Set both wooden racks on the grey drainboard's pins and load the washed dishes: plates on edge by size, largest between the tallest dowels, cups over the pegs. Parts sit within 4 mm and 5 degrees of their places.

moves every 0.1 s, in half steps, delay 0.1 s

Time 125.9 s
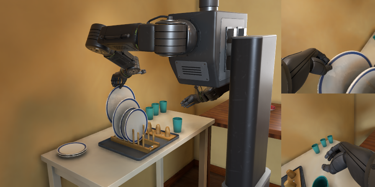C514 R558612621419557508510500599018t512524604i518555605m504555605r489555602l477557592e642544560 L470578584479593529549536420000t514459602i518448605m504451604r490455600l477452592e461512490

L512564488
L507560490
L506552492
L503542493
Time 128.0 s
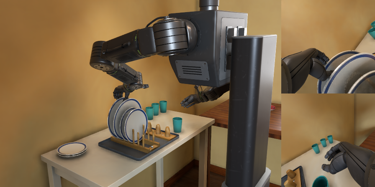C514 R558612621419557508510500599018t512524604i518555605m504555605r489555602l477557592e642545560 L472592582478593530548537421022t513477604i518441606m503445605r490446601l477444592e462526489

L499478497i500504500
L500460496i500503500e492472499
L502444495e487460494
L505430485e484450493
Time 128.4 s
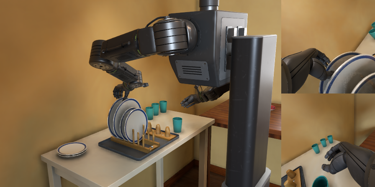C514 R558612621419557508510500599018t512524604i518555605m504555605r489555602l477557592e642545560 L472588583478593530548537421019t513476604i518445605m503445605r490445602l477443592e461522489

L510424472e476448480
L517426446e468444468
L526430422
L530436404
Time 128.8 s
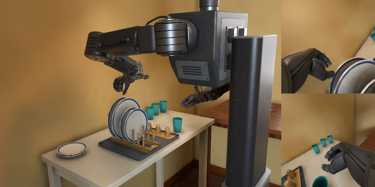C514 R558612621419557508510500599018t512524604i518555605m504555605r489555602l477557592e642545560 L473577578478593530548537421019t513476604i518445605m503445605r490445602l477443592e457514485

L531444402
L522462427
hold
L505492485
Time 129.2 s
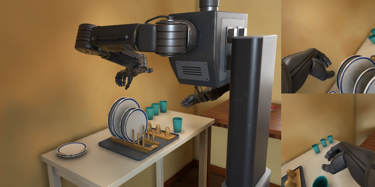C514 R558611621419557508510500599018t512524604i518555605m504555605r489555602l477557592e642545560 L477569564478593530548537421019t513476604i518445605m503445605r490445602l477443592e452509478

hold
hold
hold
B503498500
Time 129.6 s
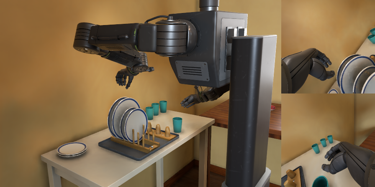C514 R558612621419557508510500599018t512524604i518555605m504555605r489555602l477557592e642545560 L478568564478593530548537421019t513476604i518445605m503445605r490445602l477443592e452509478

B510492500
B521484501
B533476501
B543470502
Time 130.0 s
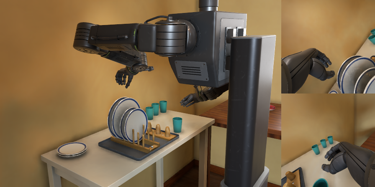C514 R557611626418557509510499599018t512524604i518555605m504555605r489555602l477557592e639545569 L477568568478593530548537421019t513476604i518445605m503445605r490445602l477443592e450509487

B549465502
B553462502
B553461502
B551463502
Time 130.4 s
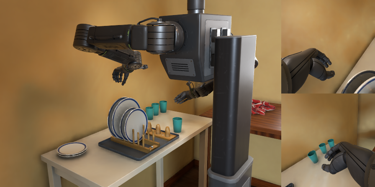C514 R549612652419558508510500600018t512524604i518555605m504555605r489555602l477557592e633545595 L469569594478593529549537421019t513476604i518445605m503445605r490445602l477443592e443509511

B545467502
B538472501
B528479501
L502496490 B517488500
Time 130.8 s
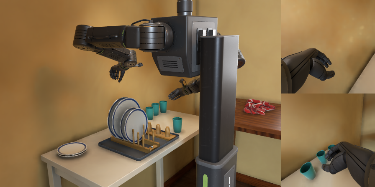C514 R544612674419558507509500600018t512524604i518555605m504555605r489555602l477557592e628544614 L464569615478593529549537421019t513476604i518445605m503445605r490445602l477443592e438509530

hold
hold
hold
hold
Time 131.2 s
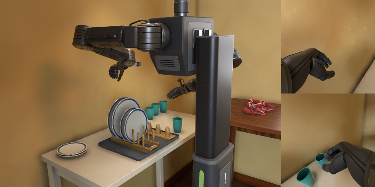C514 R543611676418557507509500600018t512524604i518555605m504555605r489555602l477557592e627544616 L463568617478593530549537421019t513476604i518445605m503445605r490445602l477443592e438509531

hold
hold
hold
hold
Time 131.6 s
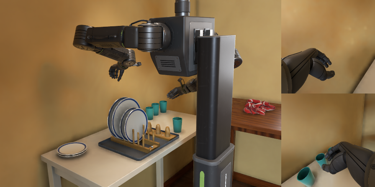C514 R543612677418557507509500600018t512524604i518555605m504555605r489555602l477557592e627545616 L463569618478593529549537421019t513476604i518445605m503445605r490445602l477443592e438509532

hold
L478516471497498503500
L453538448492496508500
L427560424487492510500e472518444
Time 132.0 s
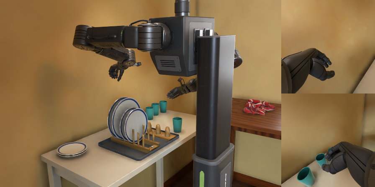C514 R543612676418557507509500600018t512524604i518555605m504555605r489555602l477557592e627545616 L462569616477593529549537421019t513476604i518445605m503445605r490445602l477443592e437510529

L413572406484492512500e470514434
L405578394483490514500e471516428
L401582388483490514500e475520428
L399584387481490513500e478520427
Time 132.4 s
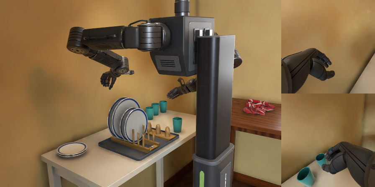C514 R543612676418557507509500600018t512524604i518555605m504555605r489555602l477557592e627545616 L448581602470593520551533420019t513476604i518445605m503445605r490445602l477443592e432513518

L398584389481490513500e481532419
L398584389479490513500e486552408
L397586386479488513500e491562402
L397586386479490513500e498564401
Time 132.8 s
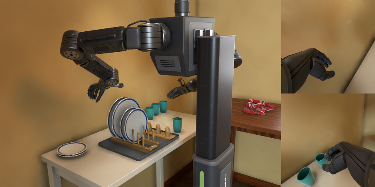C514 R543612676418557507509500600018t512524604i518555605m504555605r489555602l477557592e627545616 L431594584462592508553529420019t513476604i518445605m503445605r490445602l477443592e429519504

L396586386480490515500e504556412
R501498498 L395584387480490515500e508548423
L397586386481490513500e512546433
L397584388479488513500
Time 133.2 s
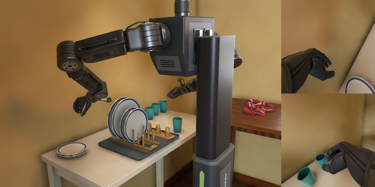C514 R543612676419557507509500600018t512524604i518555605m504555605r489555602l477557592e627545616 L414608566455589496555524420019t513476604i518445605m503445605r490445602l477443592e430528490

L398586389479488513500
L406590397479490513500
L415598410480490511500
L435604429483492510500
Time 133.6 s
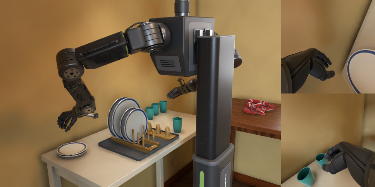C514 R543612676419557507509500600018t512524604i518555605m504555605r489555602l477557592e627545616 L397623549450585483559518421019t513476604i518445605m503445605r490445602l477443592e432535486

L453600448485492509500
L474572469
hold
hold
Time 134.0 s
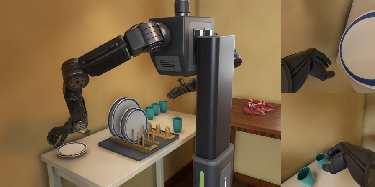C514 R543612676419558507509500600018t512524604i518555605m504555605r489555602l477557592e627545616 L389638540447581474561515422019t513476604i518445605m503445605r490445602l477443592e436544490

L501502498
L501500498500500500500
hold
L502508501
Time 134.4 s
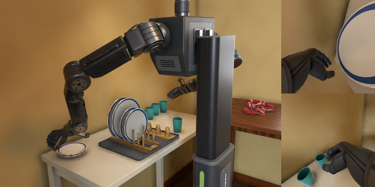C514 R543612676419557507509500600018t512524604i518555605m504555605r489555602l477557592e627545616 L389638540447581474561515422019t513476604i518445605m503445605r490445602l477443592e436544490

L505522504
L509532509498500499500
L510530511
L516522514
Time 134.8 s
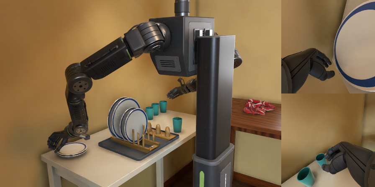C514 R543612676419557507509500600018t512524604i518555605m504555605r489555602l477557592e627545616 L390643541447581473561514422019t513476604i518445605m503445605r490445602l477443592e438547493

L522514519
L527508523
L532506527
L529500524
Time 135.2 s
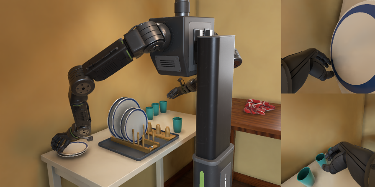C514 R543612676419557507509500600018t512524604i518555605m504555605r489555602l477557592e627545616 L394644544448581473561514422019t512476604i517445605m503445605r490445602l477443592e439549496

L520492518
L513476510497500501500
L506458505491502500500
L508438506478504499500
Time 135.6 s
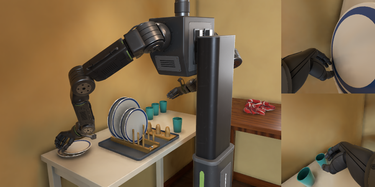C514 R543612677419557507509500600018t512524604i518555605m504555605r489555602l477557592e627545616 L396642547447580472561513422019t513476604i518445605m503445605r490445602l477443592e438548496

L512420512460508495500e468434512
L523410521442514492500e466422531
L533404530428520485500e470416552
L546414538420528478500e480424570
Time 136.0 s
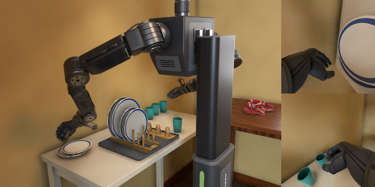C514 R543612676418557507509500600018t512524604i518555605m504555605r489555602l477557592e627545616 L399629549447572456556490417019t513476604i518445605m503445605r490445602l477443592e433537499

L561432549417534470500e492436586
L575458558420540462500e506456599
L583478565426544456500
L586498567432550450500
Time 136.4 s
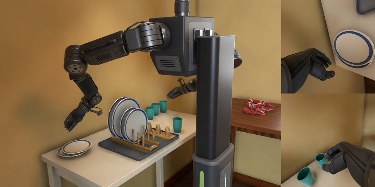C514 R543612676419557507509500600018t512524604i518555605m504555605r489555602l477557592e627545616 L409620557447558438533446422019t513476604i518445605m503445605r490445602l477443592e433529513

L585514564442554443500
L576536556452558441500
L563560546461560439500
L549578533470558440500
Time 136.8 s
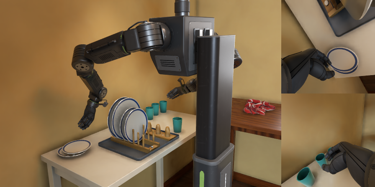C514 R543612677418557507509500600018t512524604i518555605m504555605r489555602l477557592e627545616 L422624567445555438490421439019t513476604i518445605m503445605r490445602l477443592e438532525

L538586523479554445500
L527574514486544457500
L515546507494528473500
L506522501
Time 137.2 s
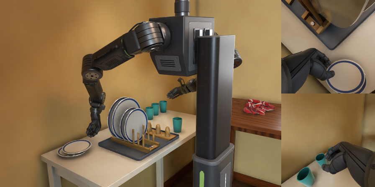C514 R543612677419558507509500600018t512524604i518555605m504555605r489555602l477557592e627545616 L427636571445563445456423455019t513476604i518445605m503445605r490445602l477443592e445542530

hold
hold
hold
hold
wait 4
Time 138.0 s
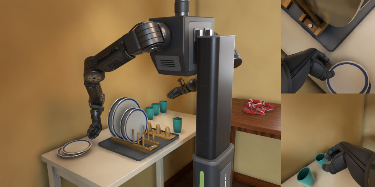C514 R543612677418557507509500600018t512524604i518555605m504555605r489555602l477557592e627545616 L427637571445564447454423456019t513476604i518445605m503445605r490445602l477443592e446543530

L496514494
L492530488
L487536481
L482532477
L479522473
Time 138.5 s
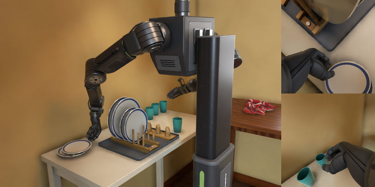C514 R543612677418557507509500600018t512524604i518555605m504555605r489555602l477557592e627545616 L425642570445564447454423456019t513476604i518445605m503445605r490445602l477443592e448547530

L477516472
L483508479
L490504487
L496500494
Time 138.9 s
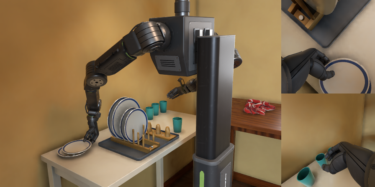C514 R543612676418557507509500600018t512524604i518555605m504555605r489555602l477557592e627545616 L422644566445564447454423456019t513476604i518445605m503445605r490445602l477443592e448548528

hold
hold
hold
Lt500495500i500505500m500505500r500505500l500505500
hold
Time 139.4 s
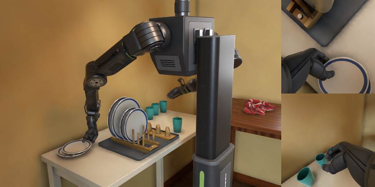C514 R543612677418557507509500600018t512524604i518555605m504555605r489555602l477557592e627545616 L422644566445564447454423456017t513476604i518446605m503446605r490446602l477444592e448548528

Lt500495500i500505500m500505500r500505500l500505500
Lt500495500i500506500m500505500r500505500l500505500
Lt500496500i500505500m500505500r500505500l500505500
Lt500495500i500506500m500505500r500506500l500505500
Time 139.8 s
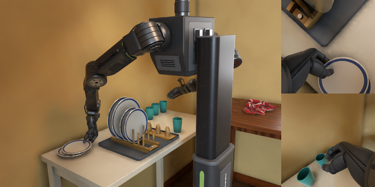C514 R543612677418557507509500600018t512524604i518555605m504555605r489555602l477557592e627545616 L422644566445564447454423456005t513469605i518453606m503453606r490452603l477451592e448548528

Lt500495500i500506500m500506500r500505500l500505500
Lt500493498i500505498m500502499r500506500l500506500
Lt503476488i499514493m500505496
Lt506462476i498520489m501507495r501505497
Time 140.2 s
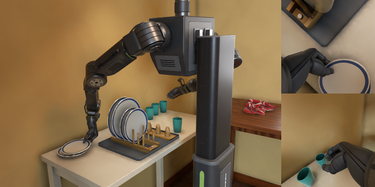C514 R543612677418557507509500600018t512524604i518555605m504555605r489555602l477557592e627545616 L422644566445564447454423456001t513470605i518456606m503456605r489457603l476457592e448548528

L501498498t507458471i498520487m501509494r501506497l502502499
L500494496t506460473i497522487m501511494l502503499
L498482495503500499500t505462474r501506497
L494466493506500496500t505463475
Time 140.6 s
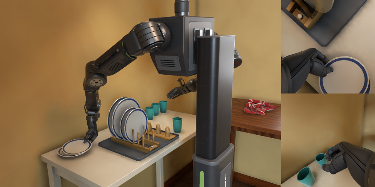C514 R543612677418557507509500600018t512524604i518555605m504555605r489555602l477557592e627545616 L422644566445564447454423456000t514466604i518455605m504456604r490458603l476458592e447547528

L490442489508500492500i498524487
L484418482513498486500
L476400474520498480500e431424419
L470388469527498473500r500503499e434420398
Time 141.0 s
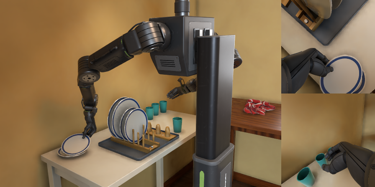C514 R543612677418557507509500600018t512524604i518555605m504555605r489555602l477557592e627545616 L420633564449570451449429451000t515465604i517454606m504457604r490461601l478460591e438539519

L465382465533500466500i498526485m500509495r500501500e444426385
L466380463537500462500e458440383
L469382466537500462500e472454391
L474388471534500463500e484460403
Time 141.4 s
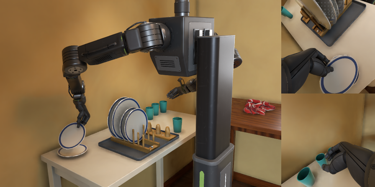C514 R543612676418557507509500600018t512524604i518555605m504555605r489555602l477557592e627545616 L415615559464587466438450440000t515465604i518455606m502458603r490461601l478460591e430528500

L481410478526500472500
L488442488516500483500
Lt502463475r500501499
hold
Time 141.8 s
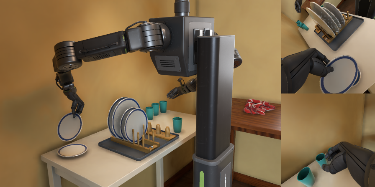C514 R543612676419557507509500600018t512524604i518555605m504555605r489555602l477557592e627545616 L412604557475594476432466435000t515466604i518455606m502458603r490461601l478460591e429524491

hold
hold
L502498496
hold
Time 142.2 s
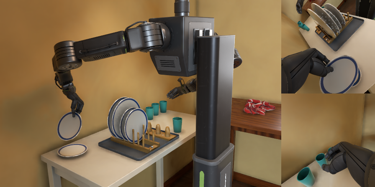C514 R543612676419557507509500600018t512524604i518555605m504555605r489555602l477557592e627545616 L412604557475594476432466435000t514466604i518455606m502458603r490461601l478460591e429524491

B497500503
B486502512
B471503525
B457505538
B446505548
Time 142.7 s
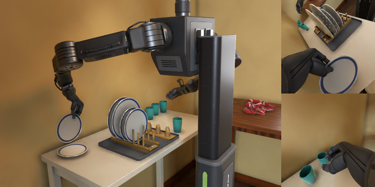C514 R540613672418558503504500600018t512524604i518555605m504555605r489555602l477557592e629544613 L415604547477594475435466432000t514466604i518455606m502458603r490461601l478460591e439524476

B439506554
B437505555
Lt501463475i498526485m502508497r500500501 B441505553
B448504546
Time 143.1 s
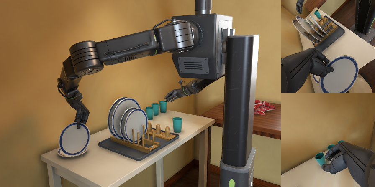C514 R537611649418557492489499599018t512524604i518555605m504555605r489555602l477557592e632545607 L433603507480594472446466423000t514466604i518455606m502458603r490461601l478460591e465524443

B459504537
Lm503509495r500503498 B473503524
B488501511
hold
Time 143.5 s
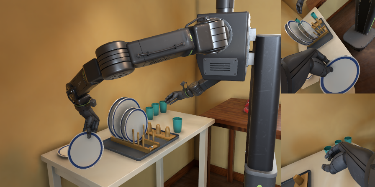C514 R537611637420557484480500598018t512524604i518555605m504555605r489555602l477557592e634545604 L446603485483594471454466418000t514465604i517455606m503457605r489460602l478460591e480524428

Lm500508495r501502499
hold
hold
hold
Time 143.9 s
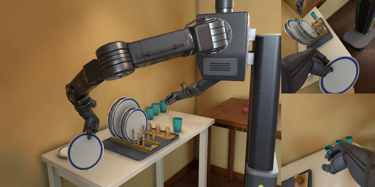C514 R535612638420558484480500598018t512524604i518555605m504555605r489555602l477557592e634545604 L444604487483594470454466418000t514466604i517455606m504457604r490460602l478460591e480524428

hold
hold
hold
hold
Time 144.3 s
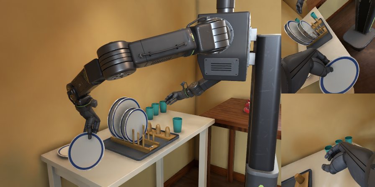C514 R536611638420557484480500598018t512524604i518555605m504555605r489555602l477557592e634545604 L445604486483594470454466418000t514466604i517455606m503457604r490460602l478460591e480524428

hold
hold
hold
L523490528508486497500
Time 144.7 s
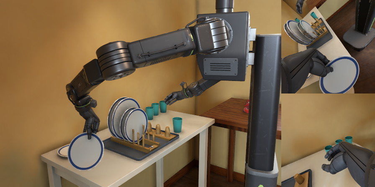C514 R536612638420557484480500598018t512524604i518555605m504555605r489555602l477557592e634545604 L445604486483594470454466418000t514466604i517455606m503457604r490460602l478460591e480524428

L546482560518472493500
L570474594529456489500t500463475i498527484m501508496
L584468612536448488500e505502489
L592466622542442490500e502500495
